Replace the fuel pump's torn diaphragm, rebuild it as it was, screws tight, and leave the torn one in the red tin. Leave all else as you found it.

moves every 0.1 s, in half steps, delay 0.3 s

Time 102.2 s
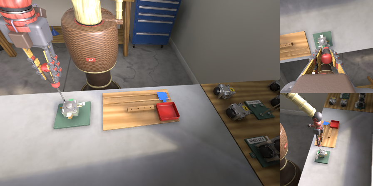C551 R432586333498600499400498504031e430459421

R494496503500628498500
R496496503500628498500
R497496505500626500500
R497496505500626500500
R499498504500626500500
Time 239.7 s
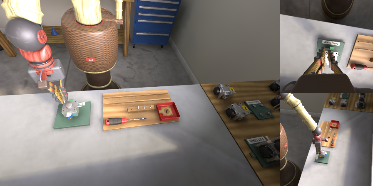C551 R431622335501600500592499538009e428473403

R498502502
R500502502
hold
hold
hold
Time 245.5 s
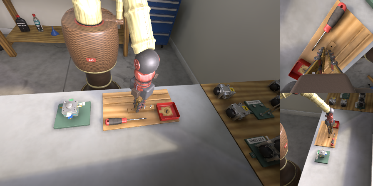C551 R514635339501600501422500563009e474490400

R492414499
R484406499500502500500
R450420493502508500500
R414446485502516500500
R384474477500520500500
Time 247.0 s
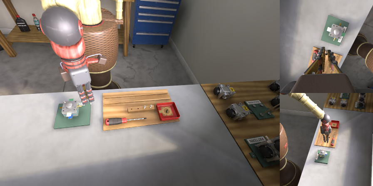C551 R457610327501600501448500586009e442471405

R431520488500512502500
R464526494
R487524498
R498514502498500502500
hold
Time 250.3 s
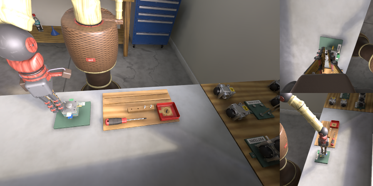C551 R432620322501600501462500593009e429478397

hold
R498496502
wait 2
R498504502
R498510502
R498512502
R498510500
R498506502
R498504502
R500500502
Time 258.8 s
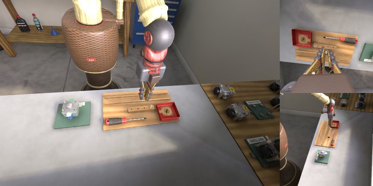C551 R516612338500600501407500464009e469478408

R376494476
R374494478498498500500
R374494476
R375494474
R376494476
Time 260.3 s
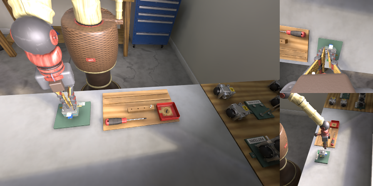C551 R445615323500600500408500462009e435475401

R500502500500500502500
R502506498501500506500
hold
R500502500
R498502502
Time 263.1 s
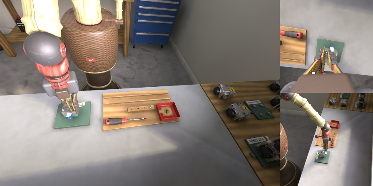C551 R445623322497600500408498462009e437479397

R498502502
R498502502
hold
hold
hold
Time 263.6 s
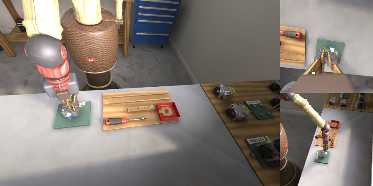C551 R445624322497600500408498462009e437480396

R496496503500500500509
hold
hold
hold
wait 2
R500490502
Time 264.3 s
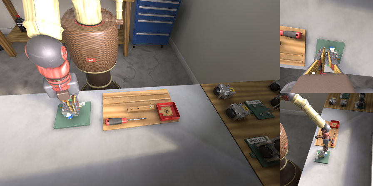C551 R445624323497600500408498462012e437480396

R500480502
R507466503500494500500
R522456508500484500500
R552460515500464498503
R588476523500442498500
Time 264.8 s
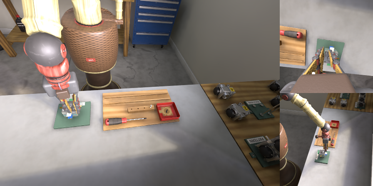C551 R445622323497600500408498461018e437479397

R613492530500424500500
R624498532500418500500
R624496532500416498500
R622496533502416498500
R620496531502416498500
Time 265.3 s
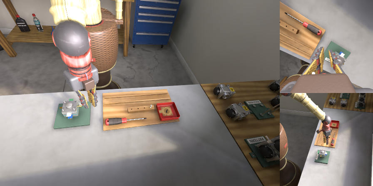C551 R465616328497600499434498425018e445475402

R620496531502416498500
R622496533502416498500
R622498533502416498500
R622498533502416498500
R620498531502418498500
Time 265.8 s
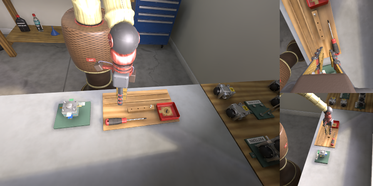C551 R493616335498600499495499400021e460476406

R607508529500426498500
R586526525500440498500
R556544518502458498500
R530556509502476498500
R511556504500490498500
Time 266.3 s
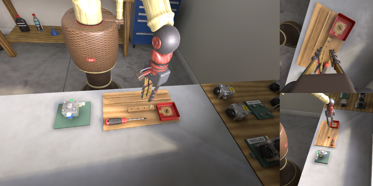C551 R526618343499600499567500425021e475481409

R500542502
R498522502
hold
hold
Re511502484
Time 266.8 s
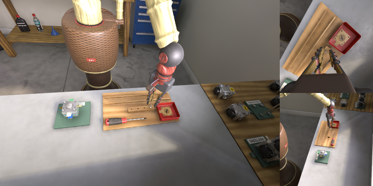C551 R533630345499600500578500437021e483490406

hold
hold
hold
hold
hold
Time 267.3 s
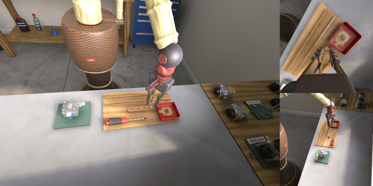C551 R533631345500600500577500437021e483490405

R496496503
hold
R496496503
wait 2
R498502502
R498510502502500498500
R497514505
R496512503502500498500
hold
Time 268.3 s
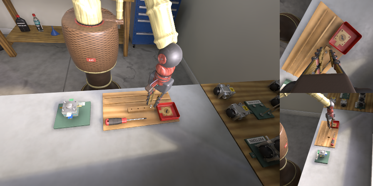C551 R533632345500600500577500437021e483490405

hold
R498496500
R498496502500500500488
hold
hold
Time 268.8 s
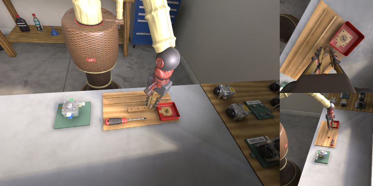C551 R533635345501600501577500437021e483492404

hold
hold
hold
hold
hold
hold
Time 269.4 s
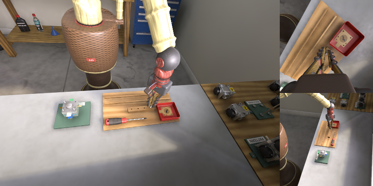C551 R533635345501600501577500437009e484492404

hold
R498484500
R498468500
R498446500
R494430503
R488410502
R475402498500502500500
R440422495500510500500
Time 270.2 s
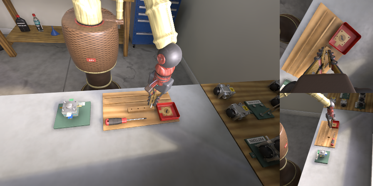C551 R533630345501600501577500437009e482489405

R399454492502516502500
R374480489502520502500
R367488486500520500500
R366494488498522502500
R364494490498522502500
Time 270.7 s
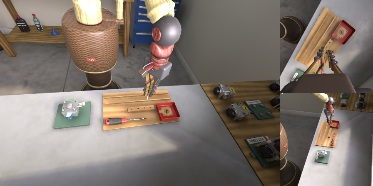C551 R525612344501600500575499433009e472476411

R366494490500522502500
R366494490500520502500
R364496488500520502500
R364494488498522502500
R364494488498522502500
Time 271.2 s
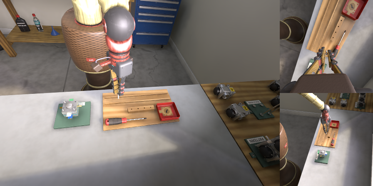C551 R488610340502600500559499420009e455469411

R370496489501520504500
R393508491501516504500
R422520494500512502500
R457526498500508502500
R482526501
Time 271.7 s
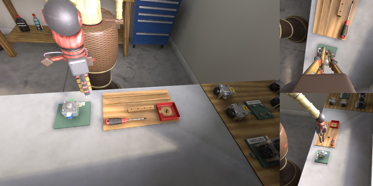C551 R454609337501600500544499410009e439466411

R498516500498500502500
hold
hold
hold
R498502502
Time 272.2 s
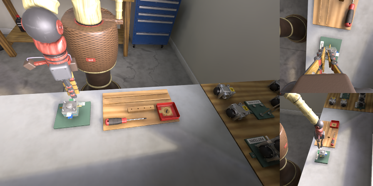C551 R443615336500600500538500408009e435469408

R498508502
R498510502
R498506502
R498504502
R498506502
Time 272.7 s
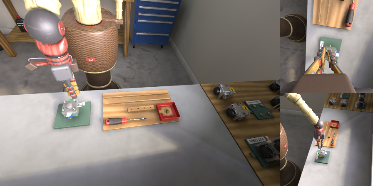C551 R444616336500600500538500408009e435469407

R498506502
R498504502
R498502502
R498502502
R498502502
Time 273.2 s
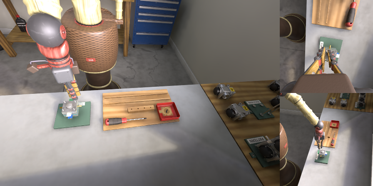C551 R444618336500600500538500408009e435471406

R498502500
hold
hold
R498496502
hold
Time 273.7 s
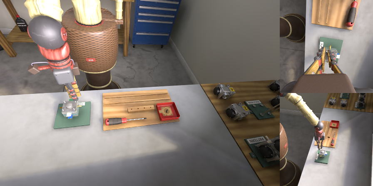C551 R444620336500600500538500408009e435471405

hold
R498502502
R498508500
R498512500
R498510500
R498508502
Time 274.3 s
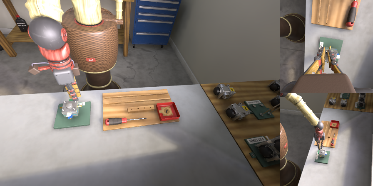C551 R444620336500600500538500408009e435472405

R498504502
R498502502
R498502502
R498502502
R498502502
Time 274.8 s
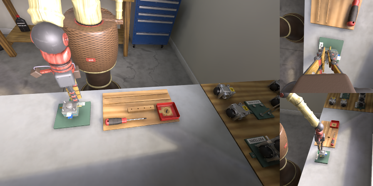C551 R444623336500600500538500408009e436473403

hold
hold
hold
R496496503500500500509
hold
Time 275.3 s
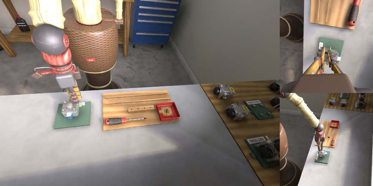C551 R444624336500600500538500408009e436474403

hold
hold
hold
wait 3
R500492502
R498480502
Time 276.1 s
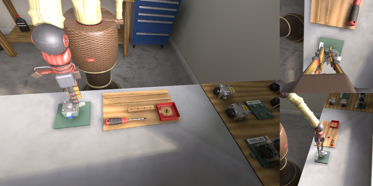C551 R444624336500600500538500408018e435474403

R502464500500502498536
R509446496
R532446488503506493500
R565458476506510487500
R593478463507514482500
